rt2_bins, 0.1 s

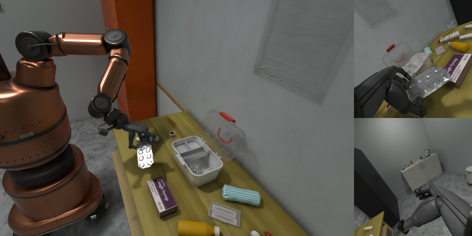R 504 1 360, 62 73 -29, 74 -66 -11, 81, tips 13 -10 103, 18 89 104, 3 90 105, -11 90 102. L 470 470 122, 28 13 -95, -27 -94 -21, 31, tips 13 -10 92, 13 -70 92, 5 -37 55, -8 -35 49. Camera 985 345 589, -75 38 -54, 43 90 3

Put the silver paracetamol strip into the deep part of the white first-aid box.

0 128 128 128 128 128 128 0 128 128 128 128 128 128 128 128 128 128 128 128 134 139 135 138 141 110 204 128 128 128 128 128 128 128 128 128 128 128 128
